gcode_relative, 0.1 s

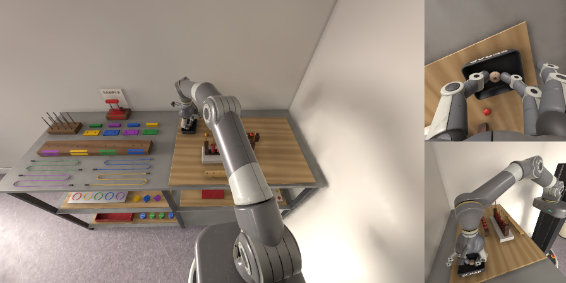R 804 172 46, 10 2 -99, 84 -54 7, 22, tips 0 -24 175, 30 95 176, 0 21 178, -30 95 176. Base. Camera 17 145 774, 65 -10 -76, -15 -99 0

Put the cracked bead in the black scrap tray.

G91 G1 X-0.1 Y-0.3 Z-0.7 A0.0 B0.0 C0.0 S7.0
